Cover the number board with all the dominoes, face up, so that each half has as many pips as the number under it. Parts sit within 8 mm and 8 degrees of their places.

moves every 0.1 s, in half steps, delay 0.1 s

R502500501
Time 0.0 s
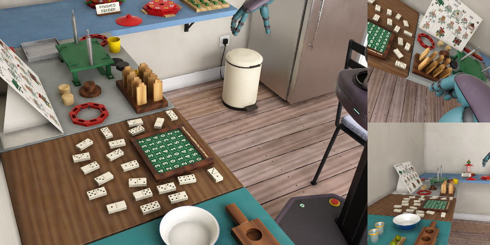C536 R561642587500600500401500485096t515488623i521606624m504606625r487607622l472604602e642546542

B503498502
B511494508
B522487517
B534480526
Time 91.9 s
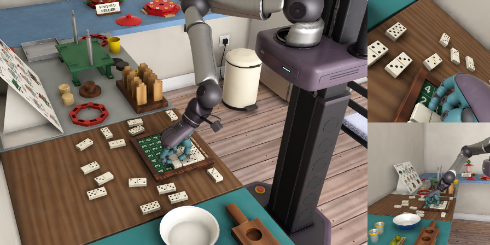C536 R498709490500600500410500456012t518528606i518565608m506545563r490542556l478542551e512618584

Rt500498500
Rt500498500
hold
Rt500499500
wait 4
R502500501
hold
hold
R500486503e504496508
R501472498t499494500i499507500m500499502r500500501l500499501
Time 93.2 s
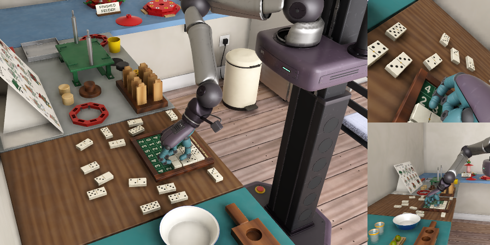C536 R498709490500600500410500456016t518525606i518567608m506545563r490541556l478542551e512618584

R502462478t497486507i498516507m500499505r500498503
R507462451500502500500t497487507i498515507m500500506r500499506l501498505
R509474417500504500500m500500506r500499504l501499504e467514424
R511486392500506500500t499496502m500500505r500500503l501498504e465532395
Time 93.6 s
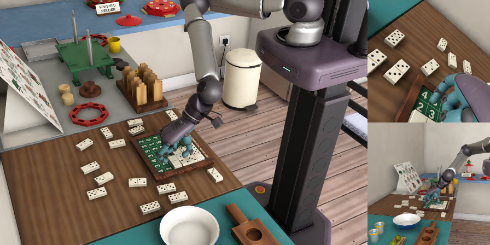C536 R498704487500600500410500456034t515514612i516581614m506544567r490540559l478540553e511616582

R514496377500508500500m500499505r500500502l501499503e467544379
R515502375500508500500r500500502e473538373
R513512391t501500500r500500502l500500502e484536385
R509522414499504502500r500500502e493532408
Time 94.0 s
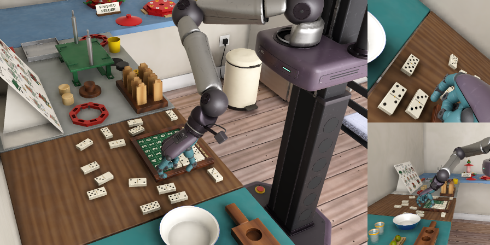C536 R500702468500600500408501460039t515510614i515584615m506544574r490540563l479538558e505621563

R505522450r500500502l500500501e499524445
R504512477499502502500l500501501e502514473
hold
R502498501
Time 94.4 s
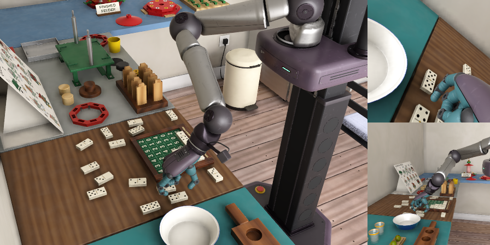C536 R501706456500600500408500462038t515510614i515584615m506544574r490540565l479539559e504626551

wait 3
R500498503
hold
R500498503
hold
hold
R500512500
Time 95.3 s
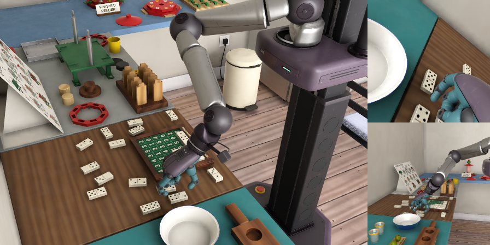C536 R501705456500600500408500462038t515510614i515584615m506544574r490540566l478539559e504626551

R500524500
R500534500
R502532501
R502524501
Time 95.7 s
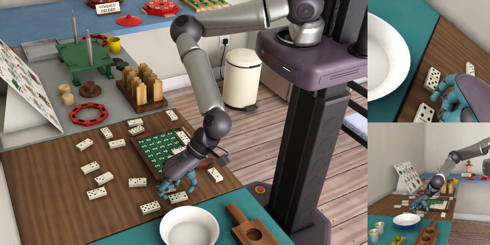C536 R501709456500600500408500462038t515510614i515584615m506544574r490540566l478539559e504627550

Rt500503496i500495493
R502504501t500505493
R502502501t500505494i500495494
Rt501504496i501496498e502508504
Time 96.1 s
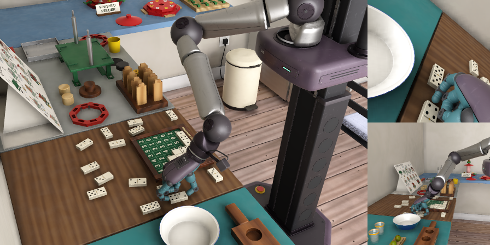C536 R501712456500600500408500462032t515514609i516579609m506544574r490540566l478539559e505628549

Rt501505498i501496499
Rt501503500i500499500
Rt500502500i500497499
Rt500504499i501494498m500500497r500501498l500500498
Rr500500497l501500497
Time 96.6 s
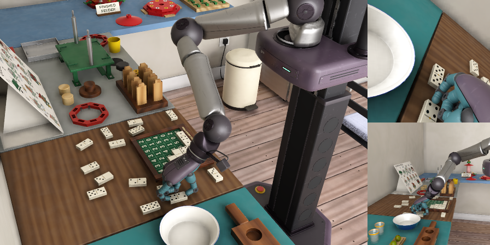C536 R501712456500600500408500462029t516517607i516577608m506544574r490540566l478539559e505629550

Rt500506498i501493498m500500497
Ri501492498m500500497r500500497l501501498
Rt500507499m500500497r500500497l500500498
hold
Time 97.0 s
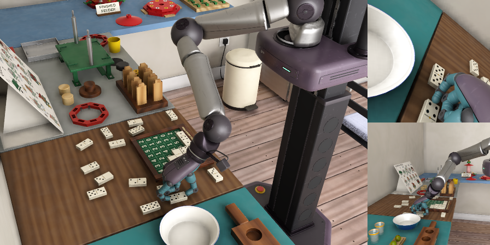C536 R501712456500600500408500462028t517517607i516577608m506544570r490540562l479540556e505629550

R502502501m500500497r500500497l500500498
hold
Rm500500497r500501497l501501498
hold
Rm500500497l500501498
hold
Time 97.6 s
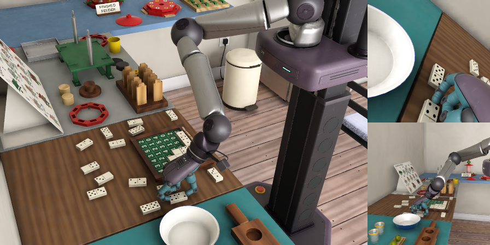C536 R501712456500600500407500462028t516517607i516577608m506544565r490541558l479541553e505629550

R502490501t499507499m500501498r499501499
R502470501
R497450510500498500500
R490442528500496500500t500507498i501492498r500501499l500501499e494462539
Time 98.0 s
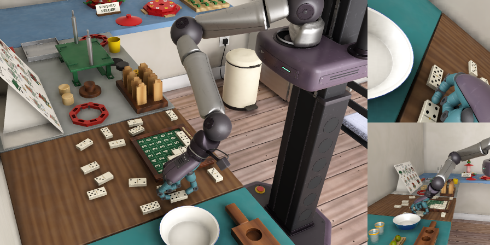C536 R501710456500600500408500462029t515517608i516577608m506545563r490541557l478541552e505629550

R481452554e498460566
R472470578498494499500e507466589
R463488594500492500500e514466602
R461498603500490500500e521464606
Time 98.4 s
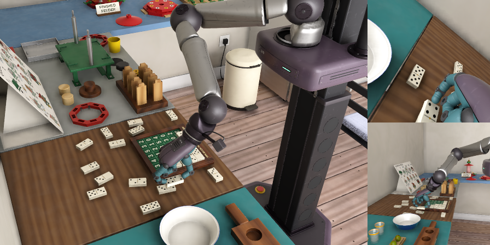C536 R497702465500600500409500459029t516517607i516577608m506545563r490542556l478542551e504622559

R465504596500492500500e524470593
R472514581501494498500e523478576
R481518554
R489514529
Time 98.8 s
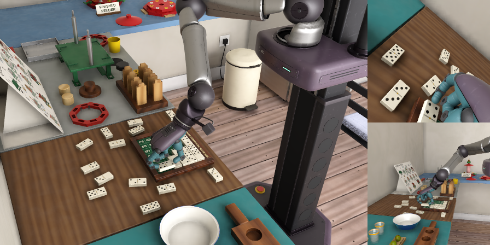C536 R491704481500600500411500455029t516517607i516577608m506545563r490542556l478542551e508617575

hold
R500500503
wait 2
R503506500499500502500
R504514498499502502500
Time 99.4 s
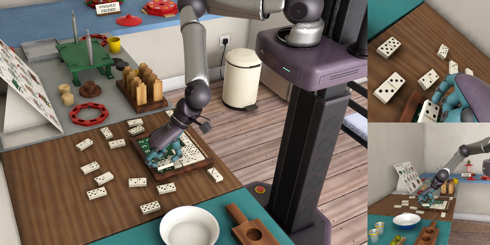C536 R490705483501600501411501455029t516517607i516577608m506545563r490542556l478542551e509616578

R507514501
R509508502499502502500
R506506502
R504508501
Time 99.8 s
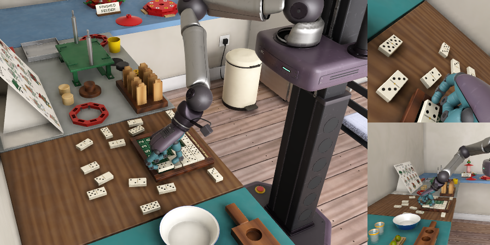C536 R491707483500600500410500456029t516517607i516577608m506545563r490542556l478542551e509618578

R503506500
R503502497t500505498i501494498r500501500
Rt500502500i500498500
R504498498t500499500i500501500r500499500
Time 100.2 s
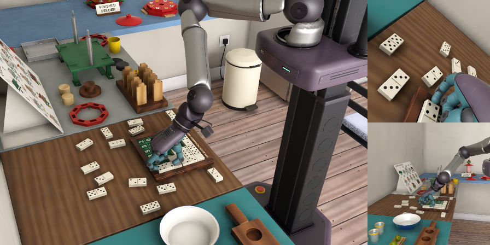C536 R491708483500600500410499456029t516517607i516577608m506545563r490542556l478542551e510619578

R503496500t499496502i499503502r500499500
hold
hold
hold
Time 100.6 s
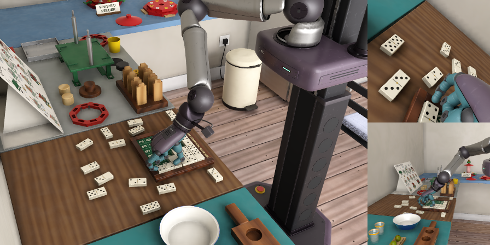C536 R491708483500600500410499456032t515515608i516580610m506545563r490542556l478542551e509619578

hold
R502486501t500498501
R501474498t500495505i500504505m500499502r500500502l500499501e499488502
R501466483500502500500m500499506r500499504l500498504e493488489
R503470461501506498500t500498503i500502504m500498507r500499503l501497504e486498467
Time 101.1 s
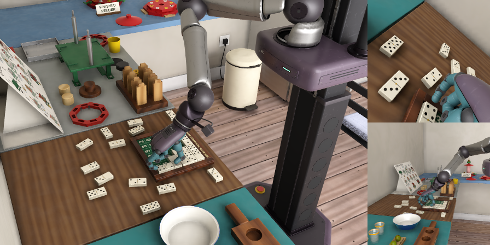C536 R491706483500600500410500456036t515512611i515581611m506544563r490542556l478542551e509618578

R507480435501510498500t500500501m500499507r500499506l501499505e478514435
R508492418500512500500m500500506
R508510421500512500500m500501504r500500504l500500503
R505522434500510500500r500500502
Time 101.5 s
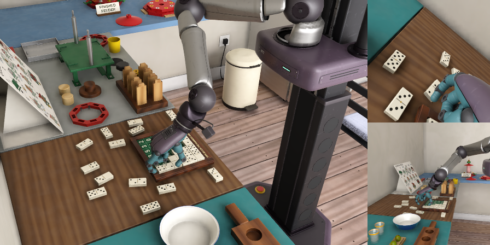C536 R492702474500600500408500460038t515510614i515583615m506543572r490540563l479540556e506619570

R503520461r500500502l500500502
R501510483r500500502
R503502497
R502500501499500502500
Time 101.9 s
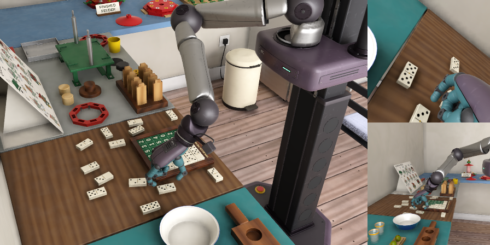C536 R492706465501600500407501464038t515510614i515583615m506543574r490540565l478540559e505623560

Rl501499501
hold
R502500501
R500512500500504500500
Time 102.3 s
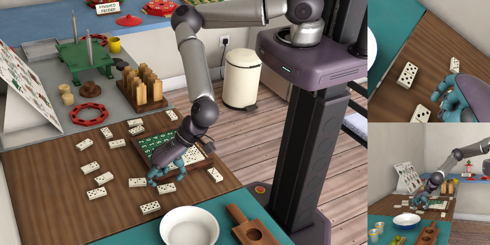C536 R492706465500600500407500464038t515510614i515583615m506543574r490540566l479539560e505623560

R500524497500506500500e505524491
R500532497500506500500
R501532498
R500522503
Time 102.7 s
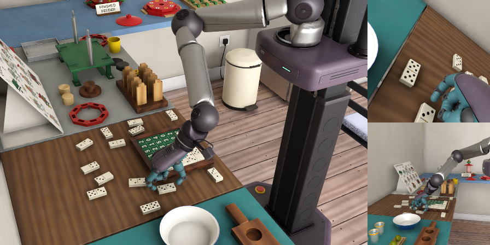C536 R492710464500600500406500467038t515510614i515583615m506544574r490540566l479539560e505626558

R502512501t501504496i501495493
R502506501t501506493
Ri500496494
Rt500503496i500496498
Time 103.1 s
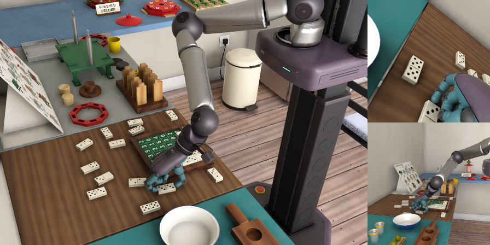C536 R492712464500600500406500467032t515514610i516579610m506544574r490540566l479539560e506627558

Rt501505498
Rt500501500i500500499
Rt500503500i500498499m500500499r500500498l500501498
Ri501496499m500500497r500500497l500500497
Rt500504499i501495499
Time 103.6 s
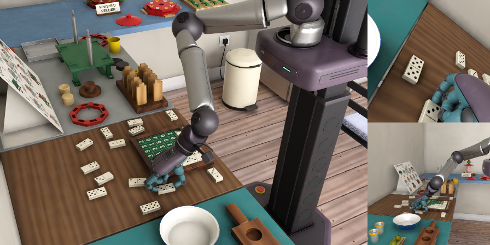C536 R492712464500600500406500467028t516517607i516578607m506544574r490540566l479539560e506628558

Rt500505499i501494499m500500497r500500497l500500497
R500496503t500506499m500500497r500500497
R500478503i501493498m500500497r500500497l501501498
R501458506t500507498i501492498m500500497r500500497l501501498e497482510
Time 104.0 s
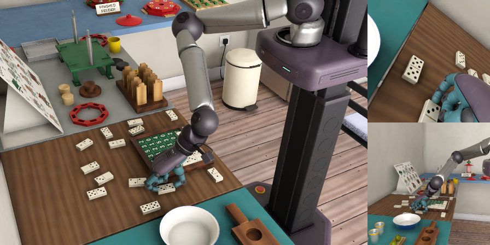C536 R492712464500600500406500467028t516517607i516577608m506544570r490540562l479539556e506627558

R497444526502496501500
R492444553500492500500m500500497r500501497l500500498
R483462590500486500500e515448598
R478482614500482500500m500500497l500501498e528448620
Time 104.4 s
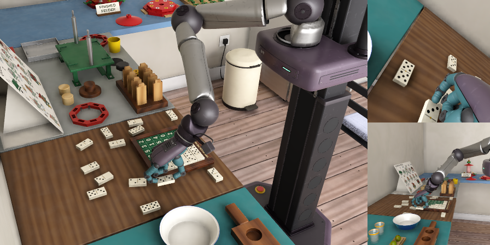C536 R492705468500600500406500465028t516518607i516578608m506544566r490540559l479540553e505622562

R478504611500482500500m500501498r499501498e535460615
R483516592500484500500e534474588
R492516556
R497508526m500501499r500502499l500501499
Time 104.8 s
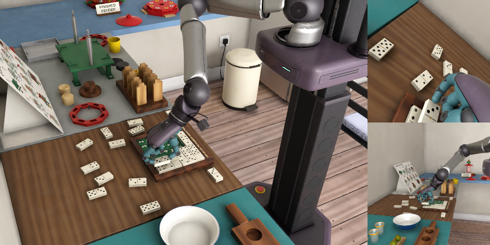C536 R488704486500600500410500456028t516518607i516578608m506544563r490542556l479541552e510615581

hold
hold
R502510501
R503516500500498500500
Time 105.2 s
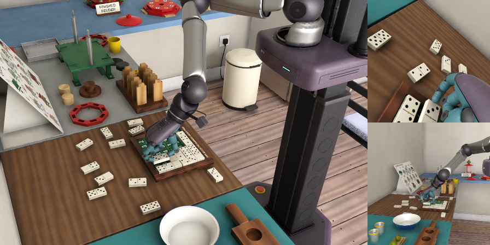C536 R487705489500600500411500454029t516518607i516578608m506545562r490543556l478542551e512615584

R507518498
R512510495
R511506496
R508506496
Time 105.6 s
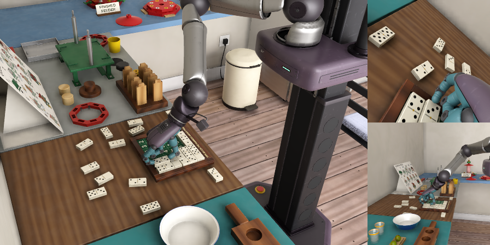C536 R488708489500600500411500454029t516518607i516578608m506545562r490543556l478542551e512616583

R503506500
Rt500505499i501494499
R502498501t500502500i500498500
Rt500499500i500501500
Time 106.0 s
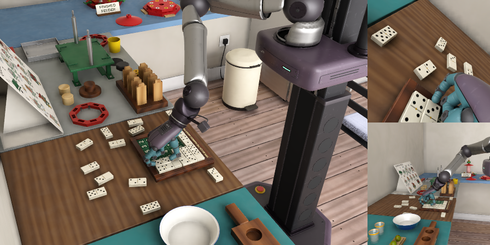C536 R489709489500600500411500454029t516518607i516578608m506545562r490543556l478542551e511617583

Rt499497502i499503503
hold
Ri500501501
Rt500498501
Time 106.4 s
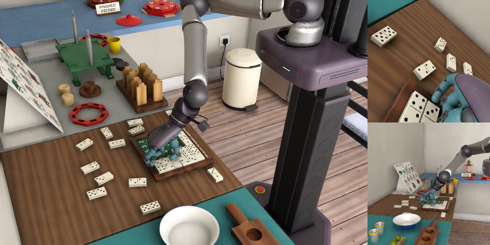C536 R489708489500600500411500454032t516516608i516581611m506545562r490543556l478542551e511617583

Rt500498501
R503498500
R503486500t501497501
R501474496t500493505i499504505m500499502r500499501l500499501e499488504
R498466477t499494506m500499505r500499502
R494466454t499497505m500499506r500498506l501498505
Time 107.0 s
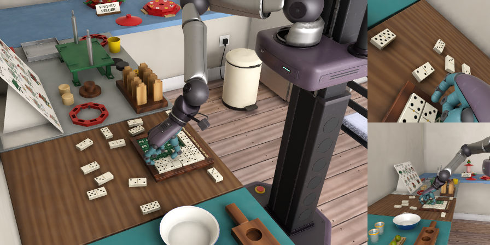C536 R489706488500600500411500454037t516511611i515582613m506545564r490543556l478542551e511615583

R490476421500502500500t499500502i500500501m500500506r500499504l500499504e469504430
R486488398t500501500m500500506r500499507l501499506e466516407
R485496384m500499505r500499505e467524392
R483498379500502500500r500499504l501499503e471518385
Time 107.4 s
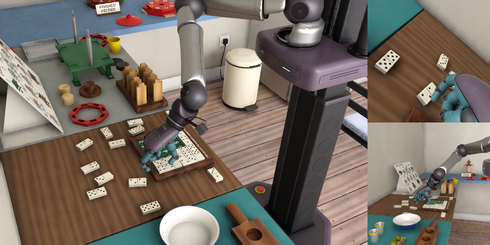C536 R487702475500600500411500454039t515510614i515583615m506544572r490541563l478540557e507615574

R483498379m500500502e478518383
R486500382499502502500r500500501l500500501
R488512399499502502500l500500501
R491522420
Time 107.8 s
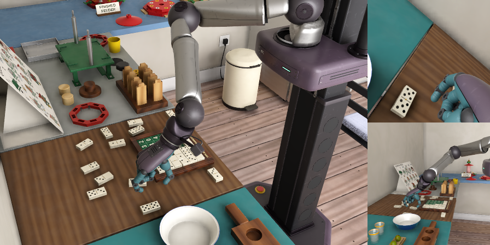C536 R484702454500600500411500455038t515510614i515583615m506544574r490540566l479539559e503618554

R494520451
hold
R500502497
hold
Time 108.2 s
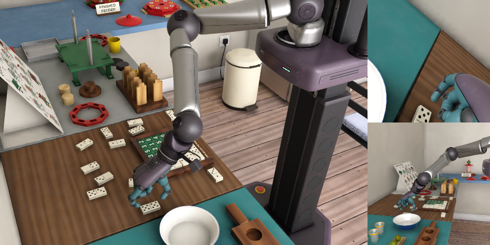C536 R482705445500600500410500456038t515510614i515583615m506544574r490540566l479539560e502621543

hold
hold
hold
R499512502
R497524503e505522497
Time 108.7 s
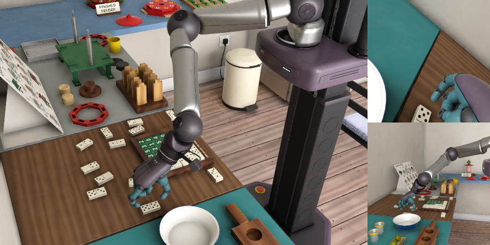C536 R482706446500600500410500456038t515510614i515583615m506544574r490540566l479539560e502621543

R499534502
R502532501
R502524501
Rt500503496i501495493
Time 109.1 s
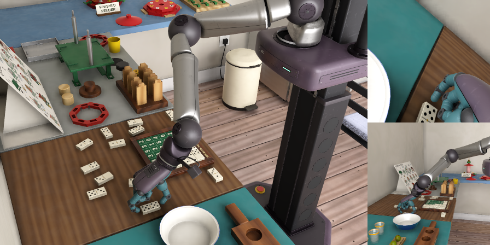C536 R482711446500600500410500456038t515510614i515583615m506544574r490540566l479539560e503624542

Rt501505493
R502502501i501496494
Rt501504496i501496498
Rt500505498i500496499
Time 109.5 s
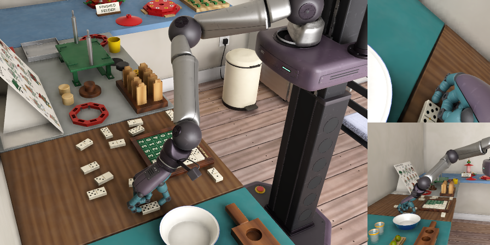C536 R482712446500600500410500456031t516515608i516578608m506544574r490540566l479539560e504625542

Rt500503500i500499500
Ri500498499m500500499r500500499l500500499
Rt500503500i501496499m500500497r500500497l500500498
Rl501500497
Rt500505499i500494499m500500497r500500497
